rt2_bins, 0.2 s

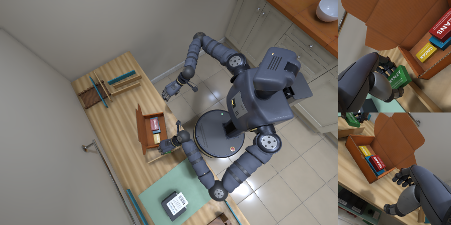R 468 -191 993, 16 -2 -99, 89 43 14, 60, tips 15 9 125, 21 84 126, 4 84 126, -12 84 122, -28 87 110. L 557 129 936, 1 21 -98, -100 9 1, 40, tips 15 -20 124, 22 -75 125, 4 -75 126, -12 -71 121, -28 -71 109. Base. Camera 512 248 1995, -1 -31 -95, -98 18 -5

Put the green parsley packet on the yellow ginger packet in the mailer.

0 128 128 128 128 128 128 96 128 128 128 128 128 128 128 128 128 128 128 128 128 128 128 150 99 128 128 128 134 187 128 128 128 128 128 128 128 128 128 128 128 128 128 128 128 128 128 128
